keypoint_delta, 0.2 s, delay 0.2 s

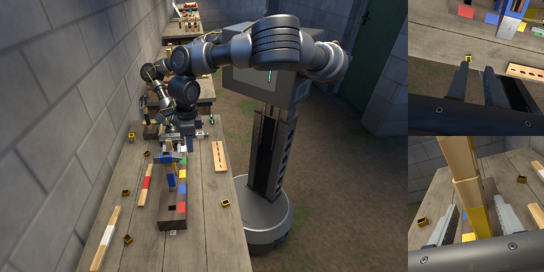R -176 646 727, 5 26 -96, -100 0 -5, 52. L -71 476 589, 0 100 0, -6 0 100, 23. Base. Camera 818, -3 59 80, 100 5 0

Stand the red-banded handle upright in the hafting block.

R499493514504502502495502501 L500500500500499500500499500 B500500500
